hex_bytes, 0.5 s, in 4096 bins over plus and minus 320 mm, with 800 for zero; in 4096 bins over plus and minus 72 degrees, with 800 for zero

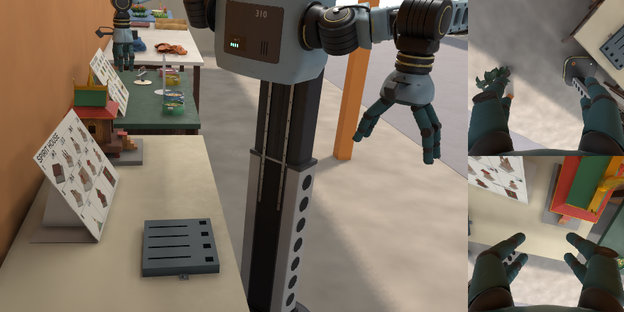R -377 364 1589, 0 100 0, -42 0 91, 60, tips 19 -38 131, 19 38 131, -19 38 131, -19 -38 131. L 314 284 746, 0 100 0, -75 0 66, 112, tips 19 66 131, 19 -66 131, -19 -66 131, -19 66 131. Base. Camera 1500, 2 40 92, 100 -6 0

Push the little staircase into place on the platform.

7707E89307FB802464762800800800800800800800800800800800800802800801800800800000800800800800800800800800800800800800800800800
